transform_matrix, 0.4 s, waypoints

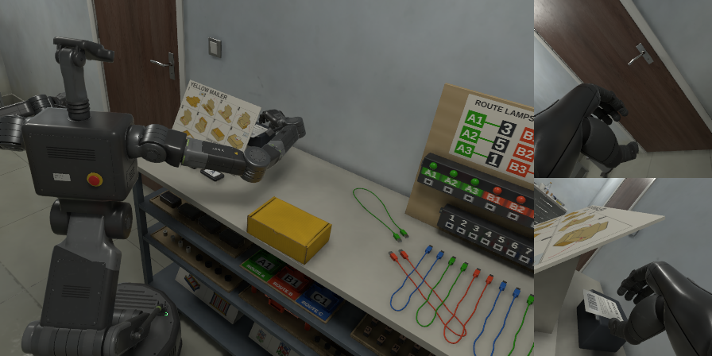R 500 -567 997, 54 33 -77, 64 44 63, 36, tips 15 21 124, 21 73 126, 4 73 126, -13 73 122, -27 75 109. L 518 240 1002, 56 -12 -82, -80 17 -57, 42, tips 15 -19 124, 21 -75 125, 4 -75 125, -12 -76 122, -28 -78 109. Base. Camera -1155 -569 1805, 84 -1 -54, 3 -100 7
right matrix: -0.548 0.636 0.543 0.500 0.836 0.442 0.327 -0.567 -0.032 0.633 -0.773 0.997; gripper: 0.036; thumb: 0.015 0.021 0.124; index: 0.021 0.073 0.126; middle: 0.004 0.073 0.126; ring: -0.013 0.073 0.122; little: -0.027 0.075 0.109
left matrix: -0.202 -0.805 0.558 0.518 -0.979 0.165 -0.117 0.240 0.001 -0.570 -0.822 1.002; gripper: 0.042; thumb: 0.015 -0.019 0.124; index: 0.021 -0.075 0.125; middle: 0.004 -0.075 0.125; ring: -0.012 -0.076 0.122; little: -0.028 -0.078 0.109
base: 0.000 0.000 0.000

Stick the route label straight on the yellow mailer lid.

right matrix: -0.489 0.640 0.593 0.485 0.872 0.358 0.333 -0.588 0.001 0.680 -0.733 0.976; gripper: 0.037; index: 0.021 0.073 0.125; middle: 0.004 0.073 0.125
left matrix: -0.202 -0.804 0.559 0.518 -0.979 0.165 -0.117 0.240 0.001 -0.571 -0.821 1.002; thumb: 0.015 -0.018 0.124; index: 0.021 -0.076 0.125; ring: -0.012 -0.077 0.122; little: -0.027 -0.077 0.109
